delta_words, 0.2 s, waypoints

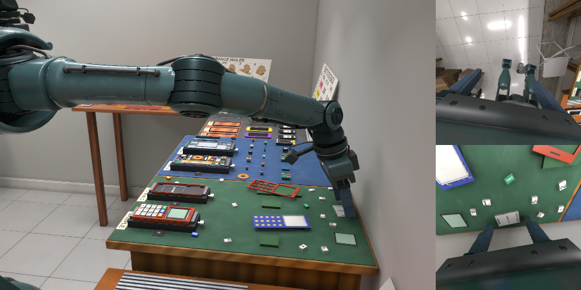R 277 403 731, 31 95 -1, 3 0 100, 68. L -560 159 1051, 0 100 0, 88 0 -47, 110. Base. Camera 428, 0 34 94, 100 0 0

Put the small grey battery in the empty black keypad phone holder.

R down 7 away 1 tipaway 0 L right 0 B500500500
